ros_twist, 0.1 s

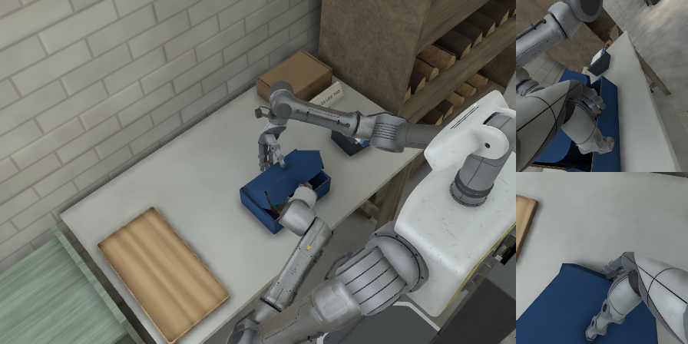R 623 1 918, -68 42 -59, 66 2 -75, 104, tips 9 -10 133, 25 113 135, 7 107 136, -11 110 132. L 449 41 889, 27 -1 -96, -38 92 -12, 59, tips 12 -13 134, 25 -88 136, 6 -88 136, -14 -91 132. Base. Camera -86 624 2173, 46 -37 -81, -67 -74 -4

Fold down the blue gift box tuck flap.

right_twist: {linear: {x: -0.010, y: 0.001, z: -0.012}, angular: {x: 0.01, y: -0.27, z: 0.00}}
right_gripper: {position: 0.104}
right_thumb: {thumb_x: 0.000, thumb_y: 0.000, thumb_z: 0.000}
right_index: {index_x: 0.000, index_y: 0.000, index_z: 0.000}
right_middle: {middle_x: 0.000, middle_y: 0.014, middle_z: 0.000}
right_ring: {ring_x: 0.000, ring_y: 0.000, ring_z: 0.000}
left_twist: {linear: {x: 0.003, y: -0.002, z: 0.001}, angular: {x: 0.00, y: 0.05, z: 0.03}}
left_gripper: {position: 0.059}
left_thumb: {thumb_x: 0.000, thumb_y: 0.000, thumb_z: 0.000}
left_index: {index_x: 0.000, index_y: 0.000, index_z: 0.000}
left_middle: {middle_x: 0.000, middle_y: 0.000, middle_z: 0.000}
left_ring: {ring_x: 0.011, ring_y: 0.010, ring_z: 0.000}
cmd_vel: {linear: {x: 0.000, y: 0.000}, angular: {z: 0.00}}
